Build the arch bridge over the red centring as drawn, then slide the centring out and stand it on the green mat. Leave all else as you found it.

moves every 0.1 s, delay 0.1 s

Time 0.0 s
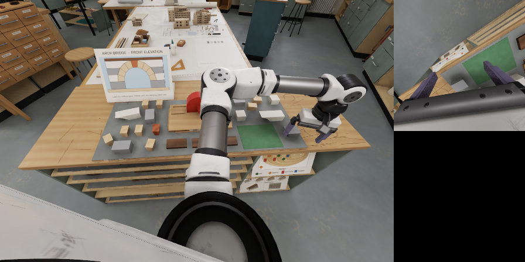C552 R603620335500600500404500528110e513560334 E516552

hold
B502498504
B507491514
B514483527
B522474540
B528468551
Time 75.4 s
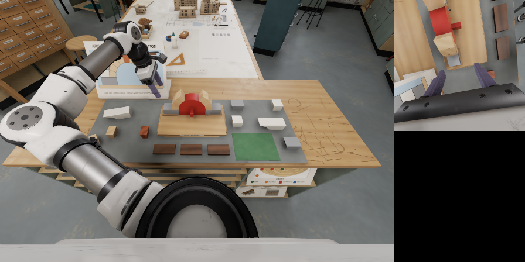C555 R455608378522597500500500400068e420559291 E500555

R448521477500500511500
R449523478500500511500
R449524478500500511500
R450524478500500511500
R450525477499500511500
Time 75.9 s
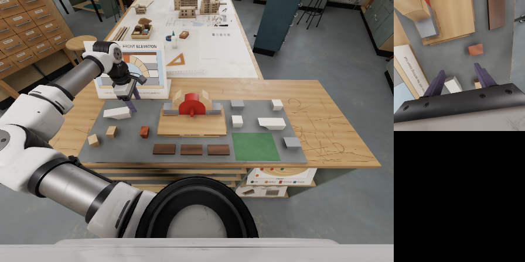C555 R428619366504600501500501400068e414559277 E500555

R451526478499500510500
R452527479500500509500
R455527480501500508500
R463526484500500507500
R473523488500500505500
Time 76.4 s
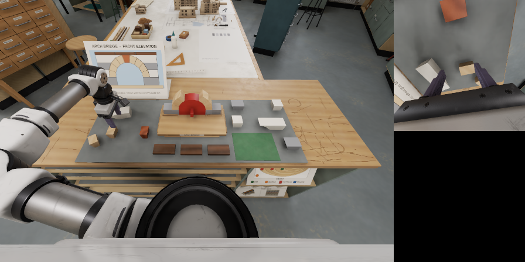C555 R403633355487599500499500400068e410562266 E500555

R484516494
R492509497
hold
hold
R500500500
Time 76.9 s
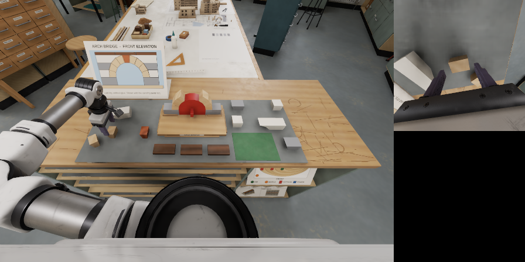C555 R395640352483598500499500400068e410565263 E500555

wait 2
R499508500
R498516500
R498523500
R498524500
R498519500
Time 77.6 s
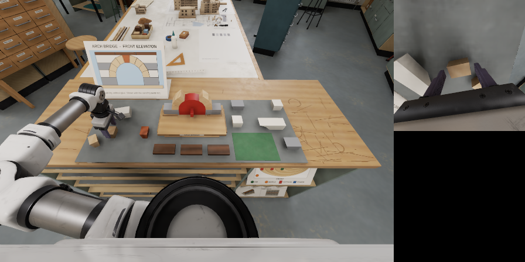C555 R394647352483599500499500400068e410568264 E500555

R499511500499499500500
R499504500
R500501500500500500500
hold
R500500500500500500472
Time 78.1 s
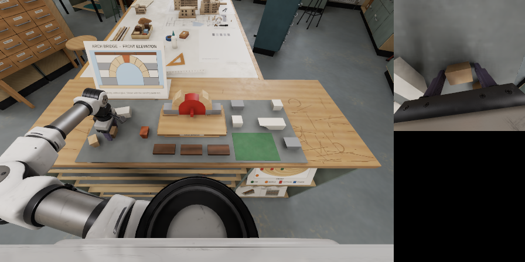C555 R394651352483599500500500400068e410571265 E500555

hold
hold
hold
hold
hold
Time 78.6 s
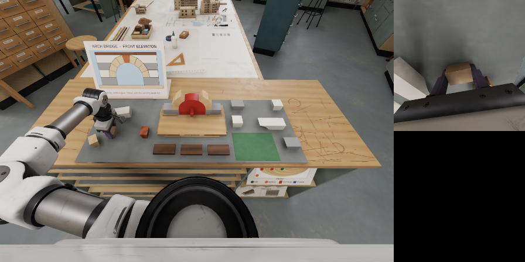C555 R394651352483599499500499400049e410571265 E500555

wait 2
R502492501
R506484502
R516473506
R528467510500500498500
R539465515500500496500
R545467517500500495500
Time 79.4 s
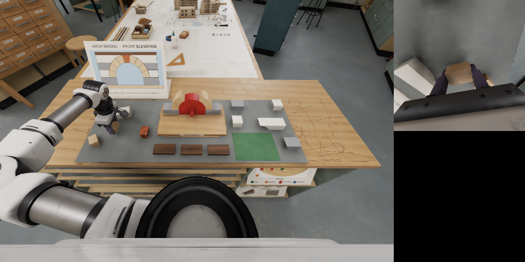C555 R400641354483599500500500400049e410565266 E500555

R548470518500500495500
R550473518500500494500
R550475519500500494500
R551476519500500493500
R552477519500500493500
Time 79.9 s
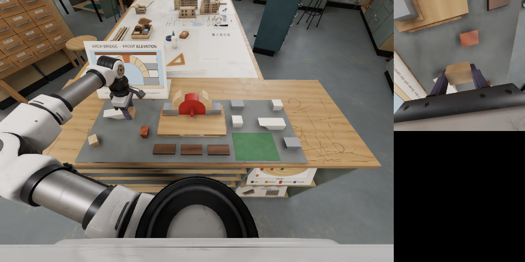C555 R424626363492600500500500400049e413559275 E500555

R552477519500500493500
R552478519500501493500
R553480520500500493500
R553481520500500493500
R554483520500500494500
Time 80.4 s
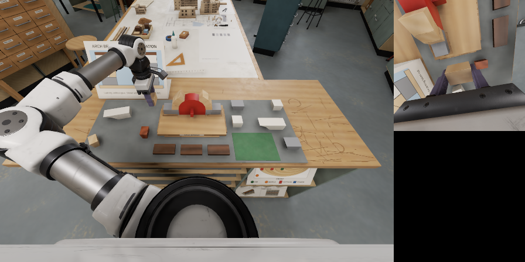C555 R451615373504600500500500400049e419556288 E500555

R554486520500500494500
R554492521500500494500
R550503520500500495500
R543513517501500496500
R527519511501500497500
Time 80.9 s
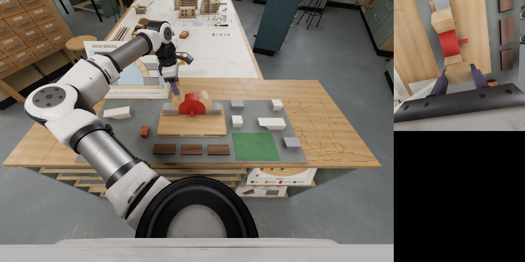C555 R479610383514599499500499400049e430556303 E500555

R513519506
R503514502500500499500
R501507501
R499503500
hold
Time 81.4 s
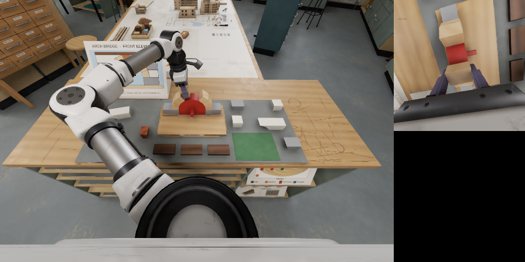C555 R486617387517598500500500400049e432561308 E500555

hold
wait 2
R500501500
R500502500
R499504500
R499505500
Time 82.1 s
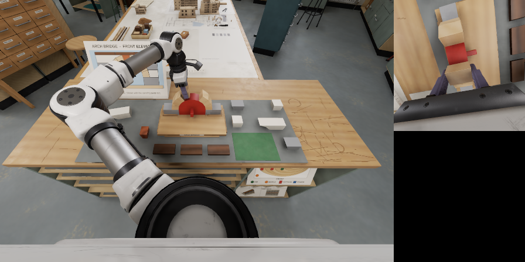C555 R486618387517599500500500400049e432561308 E500555

R499505499
R499505499
R499504500
R499503500
R499502500500500500515
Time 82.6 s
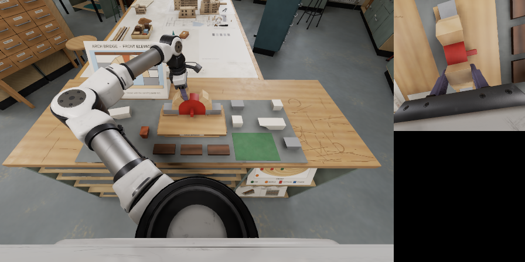C555 R485621386517598500500500400049e432562307 E500555

R500501500
hold
hold
hold
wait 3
R498493500
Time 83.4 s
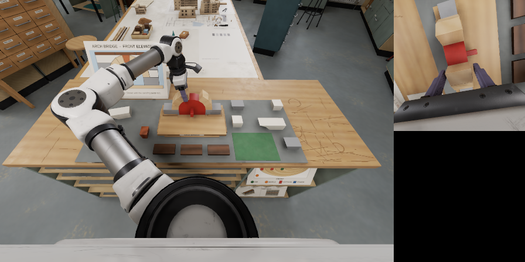C555 R485621386517598500500500400064e432563308 E500555

R495485499500500500504
R488472497500499500500
R481466494500498500500
R469469489500496500500
R459481482500495500500
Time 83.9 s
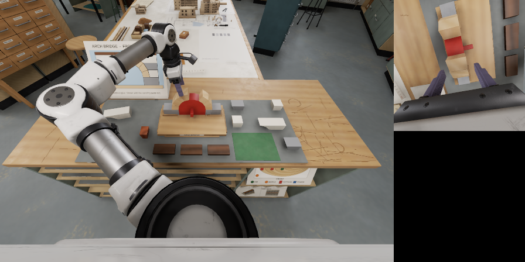C555 R480610385517599500501500400068e430558305 E500555

R452494479500494500500
R450504477499494500500
R450510478499493500500
R451513478500493500500
R451514478500492500500
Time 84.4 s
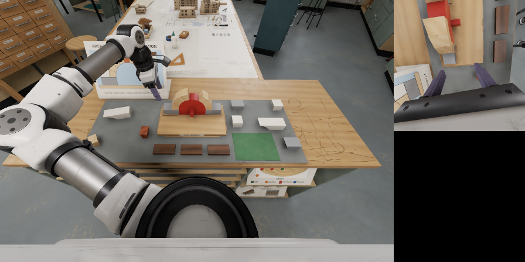C555 R455609374517598502513500401068e419557288 E500555

R451515477500492500500
R452515478500491500500
R452515478500491500500
R451515478499491500500
R451516478499492501500
